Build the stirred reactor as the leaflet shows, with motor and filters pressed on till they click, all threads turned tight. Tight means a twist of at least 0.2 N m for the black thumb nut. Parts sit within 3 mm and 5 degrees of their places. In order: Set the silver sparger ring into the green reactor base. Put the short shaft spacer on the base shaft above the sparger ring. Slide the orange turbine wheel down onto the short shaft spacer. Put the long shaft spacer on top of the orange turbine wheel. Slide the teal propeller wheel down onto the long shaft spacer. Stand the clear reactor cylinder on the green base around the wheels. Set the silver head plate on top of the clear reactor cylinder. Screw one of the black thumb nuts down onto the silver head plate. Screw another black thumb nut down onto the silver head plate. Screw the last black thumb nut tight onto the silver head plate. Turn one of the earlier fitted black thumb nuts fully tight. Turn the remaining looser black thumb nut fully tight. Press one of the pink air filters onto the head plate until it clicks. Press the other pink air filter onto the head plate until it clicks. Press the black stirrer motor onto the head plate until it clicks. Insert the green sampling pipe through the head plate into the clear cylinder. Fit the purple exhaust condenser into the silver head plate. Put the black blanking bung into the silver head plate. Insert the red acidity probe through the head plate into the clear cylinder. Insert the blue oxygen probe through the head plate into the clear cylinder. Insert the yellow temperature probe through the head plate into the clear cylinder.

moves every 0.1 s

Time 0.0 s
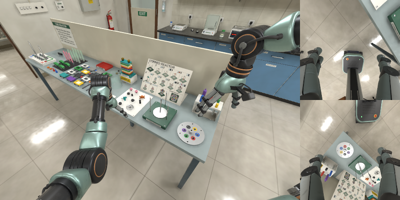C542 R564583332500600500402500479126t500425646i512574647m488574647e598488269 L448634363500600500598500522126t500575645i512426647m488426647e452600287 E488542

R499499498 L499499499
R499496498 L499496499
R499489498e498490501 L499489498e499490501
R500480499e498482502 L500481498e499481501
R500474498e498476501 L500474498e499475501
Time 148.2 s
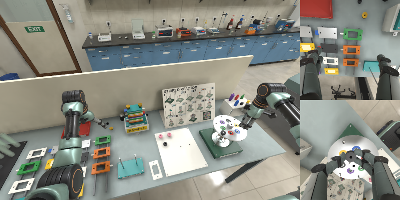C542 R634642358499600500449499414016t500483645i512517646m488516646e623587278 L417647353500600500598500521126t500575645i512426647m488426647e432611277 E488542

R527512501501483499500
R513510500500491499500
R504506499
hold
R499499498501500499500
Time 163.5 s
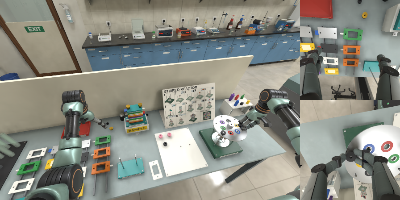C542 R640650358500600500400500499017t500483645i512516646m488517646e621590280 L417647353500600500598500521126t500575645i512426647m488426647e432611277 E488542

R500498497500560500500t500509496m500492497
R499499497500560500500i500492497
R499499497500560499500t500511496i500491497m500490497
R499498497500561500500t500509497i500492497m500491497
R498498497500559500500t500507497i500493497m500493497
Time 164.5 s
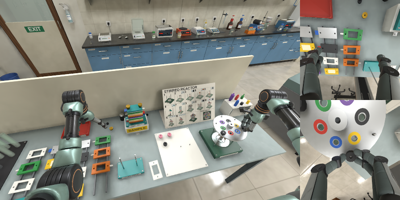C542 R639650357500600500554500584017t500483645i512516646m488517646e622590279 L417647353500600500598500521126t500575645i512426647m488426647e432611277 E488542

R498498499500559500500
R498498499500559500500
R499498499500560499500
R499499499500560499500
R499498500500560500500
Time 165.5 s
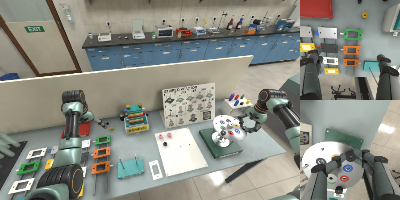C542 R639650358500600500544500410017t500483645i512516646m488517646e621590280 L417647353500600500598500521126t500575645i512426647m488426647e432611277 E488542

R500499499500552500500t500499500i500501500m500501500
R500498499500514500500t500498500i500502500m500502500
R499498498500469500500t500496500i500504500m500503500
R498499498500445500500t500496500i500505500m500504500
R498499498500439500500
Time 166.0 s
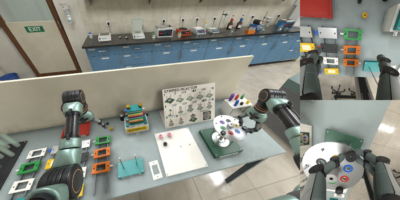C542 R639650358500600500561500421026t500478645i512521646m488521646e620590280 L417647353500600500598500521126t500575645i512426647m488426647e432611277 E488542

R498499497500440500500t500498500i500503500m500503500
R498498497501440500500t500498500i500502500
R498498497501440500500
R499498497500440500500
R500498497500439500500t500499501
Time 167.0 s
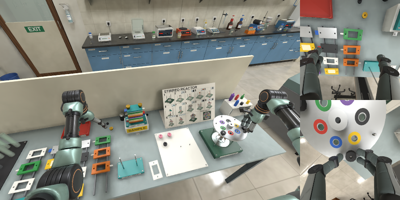C542 R639650357500600500535500594031t500475646i512523646m488524646e622590279 L417647353500600500598500521126t500575645i512426647m488426647e432611277 E488542

R501499498500440500500
R501499498500439500500
R500498499500439500500
R500498499500440500500
R500498499500440500500
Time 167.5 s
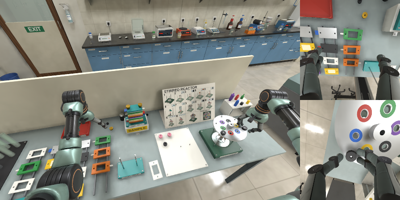C542 R640650357500600500434500575031t500475646i512523646m488524646e621590279 L417647353500600500598500521126t500575645i512426647m488426647e432611277 E488542

R500499499500441500500
R500498500500441500500
R499498500500439500500
R499498500501440500500
R499499499501440500500
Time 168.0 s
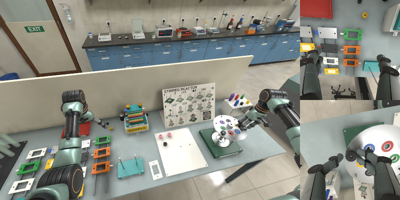C542 R640650358499600500402499479031t500475646i512523646m488524646e621590280 L417647353500600500598500521126t500575645i512426647m488426647e432611277 E488542

R499499499500441499500t500503500i500498500m500498500
R499498499500440499500t500505500i500496500m500495500
R498498499500440500500t500505500
R498498499500457500500t500505500i500496500m500495500
R498499498500480500500t500504500i500496500m500501500
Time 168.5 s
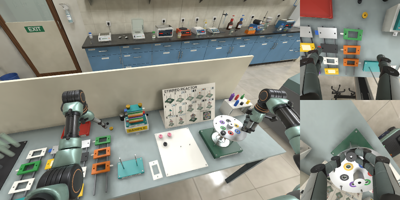C542 R640650358500600500457500410021t500481646i512519646m488519647e621590281 L417647353500600500598500521126t500575645i512426647m488426647e432611277 E488542

R499499498t500501500i500499500m500499500
Rt500504498i500498499m500497499
Rt500507497i500497498m500494498
R500499498500517500500
R500498498500540500500t500508497i500495499m500494498
R500498497500555500500t500509497i500494499m500492498
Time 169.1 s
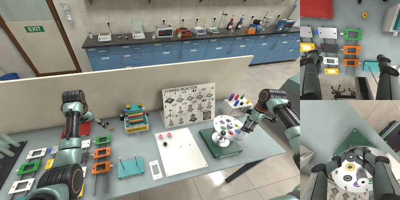C542 R640650358500600500435500424018t500483645i512518645m488519646e620590281 L417647353500600500598500521126t500575645i512426647m488426647e432611277 E488542

R500498497500558500500
R500498497500559500500t500510496i500494498m500491497
R499498497500560499500
R499498497500560499500i500493498
R499498497501561500500
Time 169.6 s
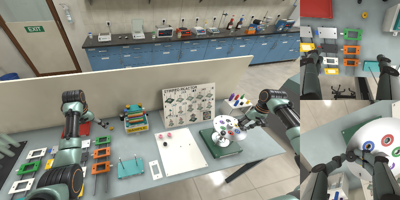C542 R640650357500600499402500518017t500483645i512517646m488519646e621590280 L417647353500600500598500521126t500575645i512426647m488426647e432611277 E488542

R499498497501560500500t500511496m500490497
R499498498500559500500t500512496i500492498
R498498498500559500500
R498498498500560500500
R498499498500561500500
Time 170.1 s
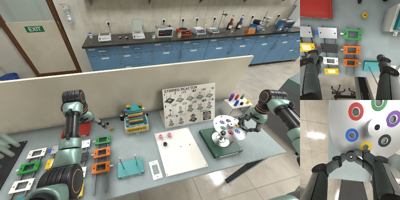C542 R640650357500600500469500595017t500484645i512517646m488518646e622590279 L417647353500600500598500521126t500575645i512426647m488426647e432611278 E488542

R498499498500560500500
R498498499500560500500
R498498499500559500500
R499499499500561500500
R499499499500560499500
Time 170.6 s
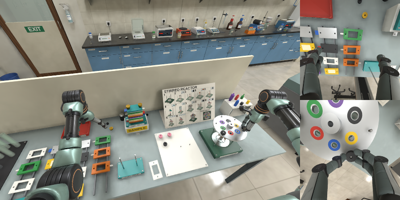C542 R639650357499600500568501573017t500483645i512517646m488518646e621590279 L417647353500600500598500521126t500575645i512426647m488426647e432611277 E488542

R499499499500560499500t500512495i500492497m500490497
R499499500500561500500t500513495i500491497
R500499500500560500500
R500498500500560500500
R500499499500560500500t500514494m500489497
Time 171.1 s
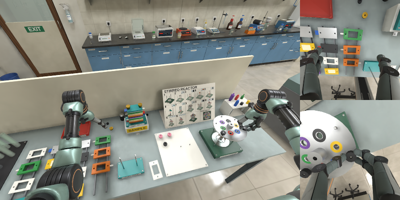C542 R639650358500600500597500476016t500483645i512516646m488518646e621591280 L417647353500600501598500521126t500575645i512426647m488426647e432611278 E488542

R500499499500560500500
R500499499500560499500
R500499499500560499500t500507497i500496498m500495498
R501499499500561500500t500500501i500499500m500500499
R500499499501539500500t500498500i500501500m500502500
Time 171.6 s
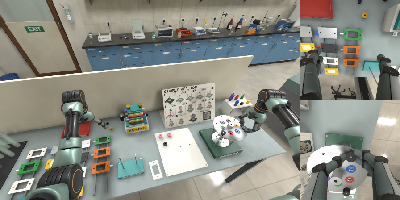C542 R639650358500600500526500404018t500483645i512517646m488519646e620591281 L417647353500600500598500521126t500575645i512426647m488426647e432611277 E488542

R499499498500496500500t500497500i500503500m500503500
R498498498500459500500t500496499i500504500m500503500
R498498498500443500500t500494500i500506500m500505500
R498498498500441500500t500495500m500503500
R498499497500443500500
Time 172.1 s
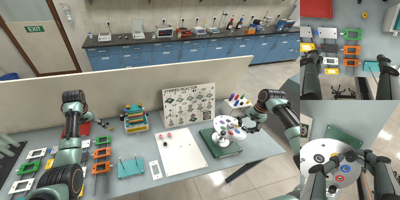C542 R639650358500600500573500432029t500476645i512522646m488524646e620591280 L417647353500600500598500521126t500575645i512426647m488426647e432611277 E488542

R498499497500442500500
R499498497501443500500
R499498497500442500500
R500498497500443500500
R499498498500443500500
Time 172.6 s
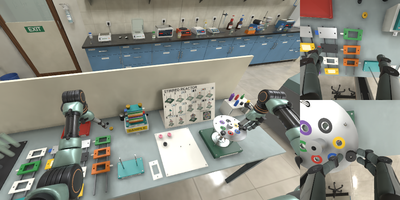C542 R639650357500600500596500527031t500475645i512524646m488524646e621590280 L417647353500600501598500521126t500575645i512426647m488426647e432611278 E488542

R500498497500441500500
R500499497500441500500
R501499497500442500500
R501498498500442500500t500505500i500496500m500495500
R501498498500441500500
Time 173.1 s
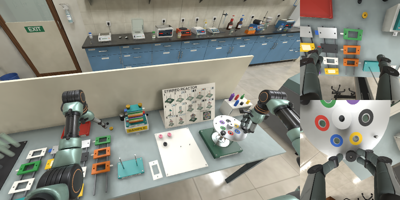C542 R639650357500600500526500597030t500476645i512523646m488523646e621590279 L417647353500600500598500521126t500575645i512426647m488426647e432611277 E488542

R500498498500453500500t500505500
R499499498500475500500t500505500i500496500m500495500
Rm500496500
Ri500496500m500500501
Rt500503499i500499500m500498499
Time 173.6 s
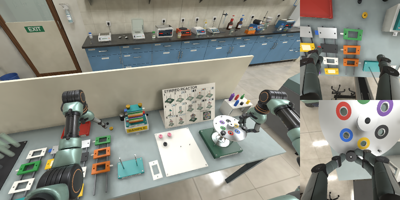C542 R640650357500600500483500598019t500482646i512519646m488518647e622590279 L417647353500600500598500521126t500575645i512426647m488426647e432611277 E488542

R499498498500511500500t500508496i500495498m500493497
R498498498500532500500t500510496i500493498m500491497
R498498499500550500500
R498498499501557500500t500509497i500493498
R498498499501558500500
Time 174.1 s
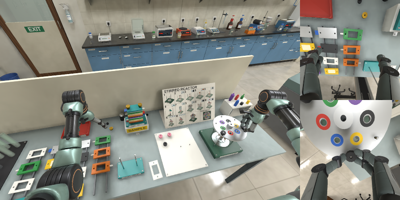C542 R639650357500600500542500591016t500483645i512517646m488517646e621590279 L417647353500600500598500521126t500575645i512426647m488426647e432611277 E488542

R498498499500558500500
R498498500500560500500
R499498500500560500500
R499498500500560500500
R499498500500561500500t500511495i500493497m500492497
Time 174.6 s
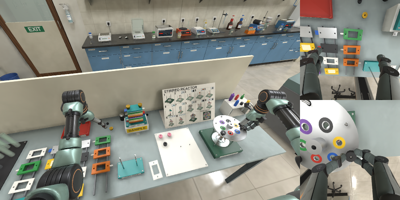C542 R639650358499600500600501508016t500483645i512517646m488517646e621590280 L417647353500600500598500521126t500575645i512426647m488426647e432611278 E488542

R500497500500562499500t500510497i500494498m500493498
R500497500500562499500
R500497500500561500500t500507498i500496499m500495499
R501498499501562500500t500502499i500499499m500498499
R501498499500557500500t500499500i500501500m500500499
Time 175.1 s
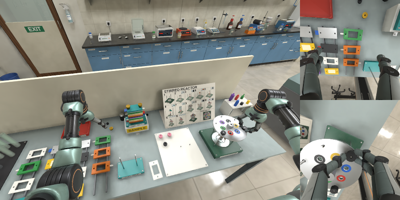C542 R639650358500600500553500415017t500483645i512518646m488517647e621591280 L417647353500600500598500521126t500575645i512426647m488426647e432611277 E488542

R500498499500536500500t500497500i500502500m500502500
Rt500497500i500503500m500503500
R499498498t500495500i500505500m500504500
Rt500495500i500506500m500505500
Rt500496500i500504500m500503500
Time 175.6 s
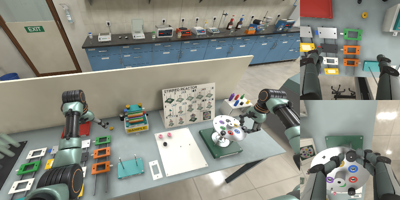C542 R639650358499600500525500403028t500478646i512523646m488522647e620590281 L417647353500600500598500521126t500575645i512426647m488426647e432611277 E488542

Ri500501500
R499495498
R499488498t500499500m500501500
R489481498500492499500t500498500i500501500
R474477498500479499500
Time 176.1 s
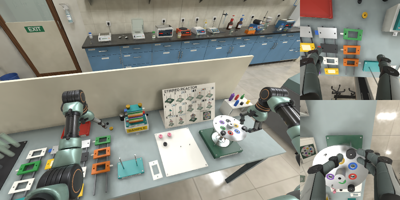C542 R638646358500600500528500404032t500475646i512524646m488524647e621589280 L417647353500600500598500521126t500575645i512426647m488426647e432611277 E488542

R458480498500466500500t500499500
R449486498499458500500
R445492498499455500500
R445496499499455500500
R446500499500454500500
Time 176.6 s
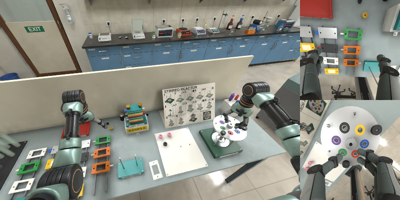C542 R614640358501600499584498446034t500474646i512525646m488525647e619594280 L417647353500600500598500521126t500575645i512426647m488426647e432611278 E488542

R444503498500453499500
R447507497501454499500
R446511497502454499500
R448515497502454500500
R447518497502453501500
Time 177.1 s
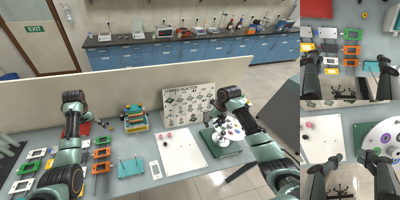C542 R586645358502600503597497526034t500474646i512525646m488525647e603610282 L417647353500600500598500521126t500575645i512426647m488426647e432611277 E488542

R447521496501453502500
R448524496500454502500
R450527496499455502500
R449530496498455502500
R450532496497456501500
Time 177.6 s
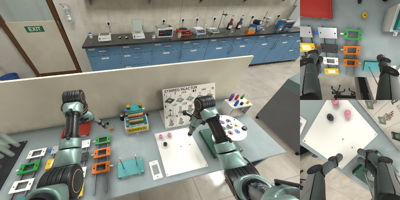C542 R559659356496600501547501588034t500474646i512525646m488525647e578624281 L417647353500600500598500521126t500575645i512426647m488426647e433611277 E488542

R452533497498458500500
R453535497499460499500
R455535497501462498500
R457536497502463498500
R462534498502468498500
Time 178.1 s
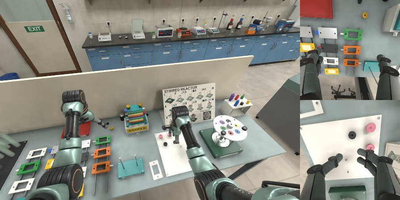C542 R538675355498600497485502599034t500474646i512525646m488525647e553628279 L417647353500600501598500521126t500575645i512426647m488426647e433611277 E488542

R470530498502475499500
R481521499502484499500
R493512499501492500500
R498504499
hold
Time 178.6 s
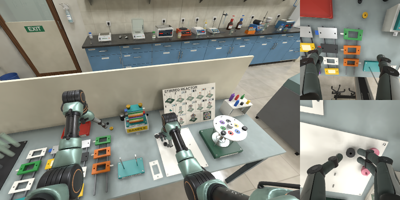C542 R527687355501600499454501589034t500474646i512525646m488525647e545627278 L418647353500600501598500521126t500575645i512426647m488426647e433611277 E488542

hold
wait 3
R501499499
hold
R501499499
hold
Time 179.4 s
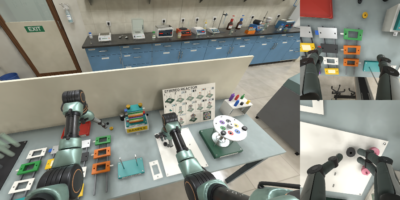C542 R527687355500600499454501589034t500474646i512525646m488525647e545627278 L417647353500600501598500521126t500575645i512426647m488426647e433611277 E488542

hold
R500505499501500500500
R501511500
R501514499
R501512499
R500507499
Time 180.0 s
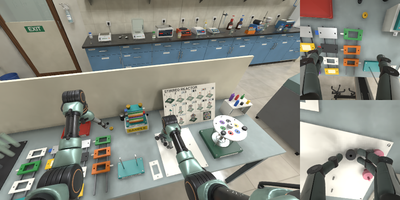C542 R527693355501600500454500589034t500474646i512525646m488525647e546627277 L417647353500600501598500521126t500575645i512426647m488426647e433611277 E488542

hold
hold
R500499499t500505500i500497500m500495500
Ri500490500m500494500
Rt500505500
Rt500505500i500496500m500494500
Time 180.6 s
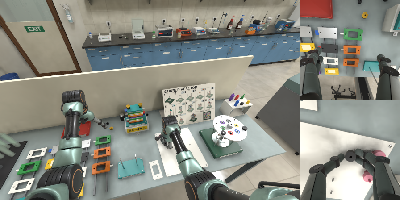C542 R527693355500600500454500589023t500478646i512518646m488520647e546627278 L417647353500600501598500521126t500575645i512426647m488426647e433611277 E488542

Rt500505500i500497500m500495500
Rt500503499i500498499m500498499
Rt500507497i500493498m500495498
Rt500511495i500489496m500492496
Rt500511495
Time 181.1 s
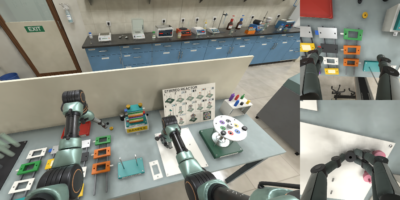C542 R527693355500600500454500589018t500482645i512517646m488516646e546627278 L417647353500600500598500521126t500575645i512426647m488426647e433611277 E488542

Rt500512496i500488496m500492497
Rt500507498i500491498m500495499
hold
hold
Rt500508497i500492497
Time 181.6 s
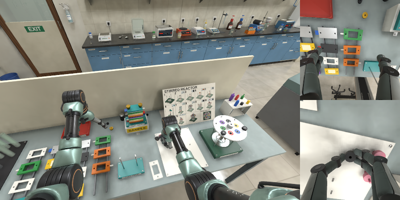C542 R527693355500600500454500589017t500481645i512516647m488515646e546627278 L417647353500600501598500521126t500575645i512426647m488426647e433611277 E488542

hold
R500498499
R500493499
R502486500500499500500
R511478503500492500500
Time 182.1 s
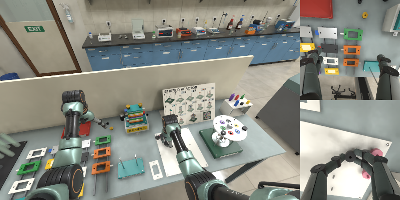C542 R528690355500600500452500588017t500481645i512517647m488515646e546627277 L418647353500600500598500521126t500575645i512426647m488426647e433611277 E488542

R523473506500484500500
R536470510500476500500
R544470513500470500500
R549469516500466500500
R549470515500466500500t500510496i500491496
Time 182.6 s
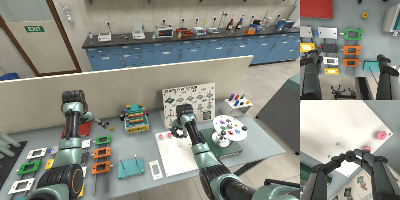C542 R548675362500600501417500555017t500481645i512517647m488515646e560626282 L417647353500600500598500521126t500575645i512426647m488426647e433611277 E488542

R547471515500466500500t500511496i500489496m500494498
R547471514499466499500t500512496m500493498
R549470515500465499500
R549471514500465500500
R549472514500465500500i500488496
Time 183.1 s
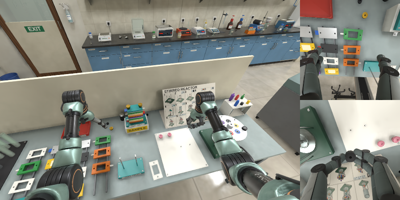C542 R573660370500600501400500497017t500482645i512517646m488515646e579618291 L417647353500600501598500521126t500575645i512426647m488426647e433611277 E488542

R549472514500465500500
R550473514500464499500
R550474513500464499500
R551477512500463499500
R552480511500463500500
